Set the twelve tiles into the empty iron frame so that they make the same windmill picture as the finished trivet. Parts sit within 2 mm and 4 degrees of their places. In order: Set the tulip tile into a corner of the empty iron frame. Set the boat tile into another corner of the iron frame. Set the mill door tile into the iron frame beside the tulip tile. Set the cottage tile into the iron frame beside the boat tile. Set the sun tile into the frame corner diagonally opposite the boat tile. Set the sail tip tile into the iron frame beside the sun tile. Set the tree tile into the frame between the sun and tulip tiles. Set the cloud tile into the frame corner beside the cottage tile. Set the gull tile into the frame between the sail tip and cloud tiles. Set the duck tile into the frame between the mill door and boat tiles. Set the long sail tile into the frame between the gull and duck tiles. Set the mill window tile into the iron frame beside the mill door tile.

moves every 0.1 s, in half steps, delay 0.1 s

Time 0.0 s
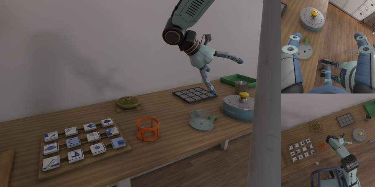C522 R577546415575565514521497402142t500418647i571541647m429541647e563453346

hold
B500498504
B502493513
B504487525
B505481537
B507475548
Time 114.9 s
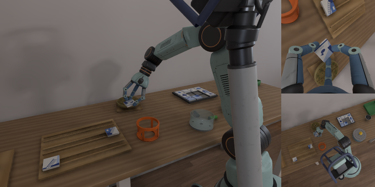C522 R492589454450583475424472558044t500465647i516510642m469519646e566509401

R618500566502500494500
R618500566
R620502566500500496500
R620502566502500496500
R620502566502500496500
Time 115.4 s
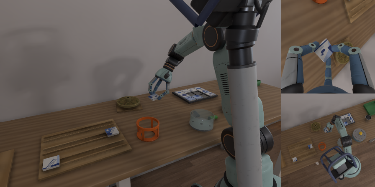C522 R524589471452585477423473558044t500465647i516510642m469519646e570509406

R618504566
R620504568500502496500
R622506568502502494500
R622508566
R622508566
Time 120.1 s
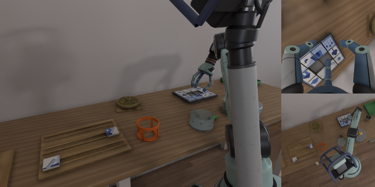C522 R581590497458588479424478561071t500457647i538522647m463522647e585518428

R399482419
R399486419
R399486417500500502500
R399488417
R399492419498500504500
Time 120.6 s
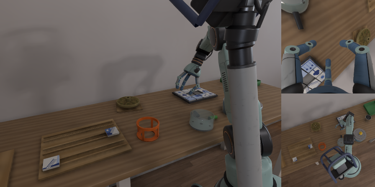C522 R554586474457588479424477561071t500456647i538522647m463522647e574508405

R397494419
R399494419
R397496419
R397498419500500502500
R397498419
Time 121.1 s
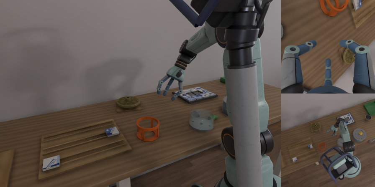C522 R523585450456587478424477561071t500456647i538522647m463522647e574504386

R399498417
R397498417498500504500
R397500419
R397502419
R397502419
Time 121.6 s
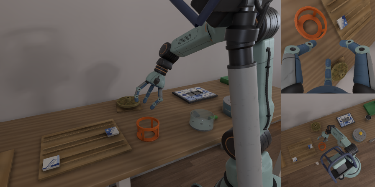C522 R499585430455586478425476561071t500456647i538522647m463522647e580502382

R397502419500500504500
R395504417
R395504417
R395504419
R395506419498502504500
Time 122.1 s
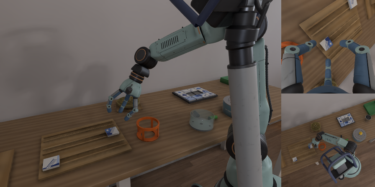C522 R471586408454586478425475561071t500456647i538522647m463522647e575504389

R395508417
R395510417500500504500
R395512417
R395514417
R395518417500500504500
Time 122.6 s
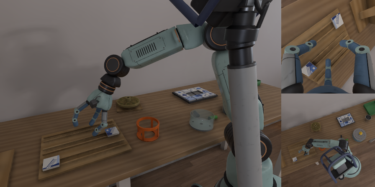C522 R444588386452585478426474562071t500456647i538522647m463522647e556510391

R397522419
R408526428
R426532441
R452536463498500504500
R477536484
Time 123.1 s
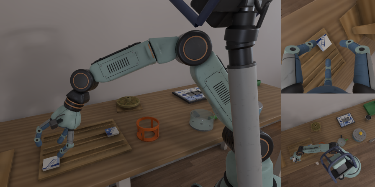C522 R422597369450584478427473562071t500456647i538522647m463522647e537519387

R492520495
hold
hold
hold
R490522497
R480542495
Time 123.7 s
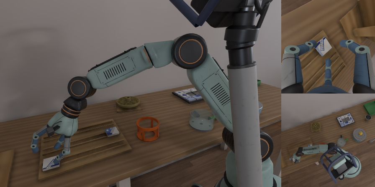C522 R422598368450584478427473562071t500456647i538522647m463522647e535521387

R484540495502500498500
R494528500
R500514500
hold
hold
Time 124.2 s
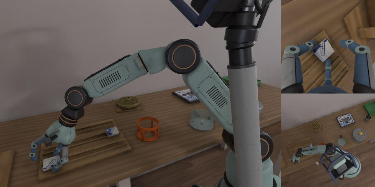C522 R419606368451584479426473562071t500456647i538522647m463522647e531524386

Rt500506500i495497500m505497500
Rt500512500i489494500m510494500
Rt500512500m510494500
Rt500502499i497498499m503498499
Rt500504498i495497498m508493497
